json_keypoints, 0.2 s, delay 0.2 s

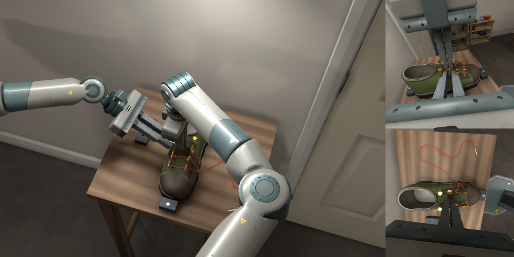R 670 -16 119, 0 0 -100, -100 -9 0, 4. L 666 20 110, 7 -86 -50, -100 -9 0, 13. Base. Camera 96 -354 1279, 47 24 -85, 47 -88 1
{"right": {"points": [669.9, -16.0, 238.7, 681.3, -15.1, 118.7, 657.8, -17.1, 118.7]}, "left": {"points": [657.4, 123.6, 169.8, 649.6, 18.8, 109.6, 682.9, 21.6, 109.6]}, "base": [0.0, 0.0, 0.000]}

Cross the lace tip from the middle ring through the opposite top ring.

{"right": {"points": [670.0, -16.4, 238.5, 679.6, -15.7, 118.4, 659.7, -17.5, 118.5]}, "left": {"points": [657.4, 123.8, 169.7, 656.1, 19.4, 109.6, 676.4, 21.2, 109.6]}, "base": [0.2, 0.0, 0.000]}
